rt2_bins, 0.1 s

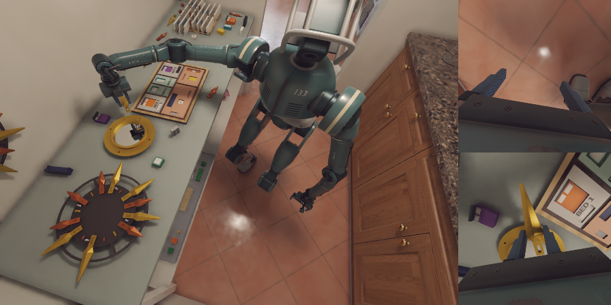R 502 -587 903, 0 0 -100, -94 35 0, 33. L 96 375 294, -1 1 -100, 0 -100 -1, 110. Base. Camera 721 195 1664, -39 -28 -88, -64 76 5

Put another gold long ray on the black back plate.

0 128 128 128 128 128 128 202 128 128 128 128 128 128 0 132 129 129
